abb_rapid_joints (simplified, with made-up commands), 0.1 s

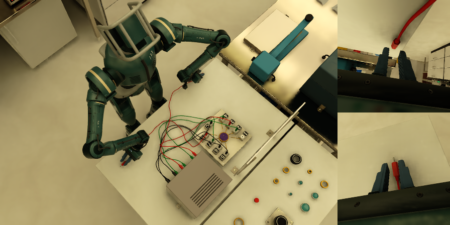R joints 77 48 -124 115 52 -103 -8, 322 -370 31, -1 -74 -67, -100 2 0, 20. L joints 78 47 -139 131 45 -105 8, 231 359 32, 7 74 -67, -100 8 -1, 20. Torso joints 491. Base. Camera 786 -447 1783, -27 25 -93, 69 72 -1
T_ROB_R: MoveAbsJ [77.4,48.3,-124.5,114.9,51.6,-103.3,-8.5], v10, fine, tool0;
T_ROB_R: g_MoveTo 20.1;
T_ROB_L: MoveAbsJ [78.0,47.3,-138.6,131.3,45.3,-105.0,8.1], v10, fine, tool0;
T_ROB_L: g_MoveTo 20.1;
Set_torso [490.9];
Set_base [0.0,0.0,0.0];

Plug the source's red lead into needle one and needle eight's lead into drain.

T_ROB_R: MoveAbsJ [76.0,48.2,-125.0,113.5,50.0,-101.3,-8.8], v100, fine, tool0;
T_ROB_L: MoveAbsJ [76.5,46.7,-139.5,129.3,43.1,-103.6,7.7], v100, fine, tool0;
Set_base [0.2,0.0,0.0];
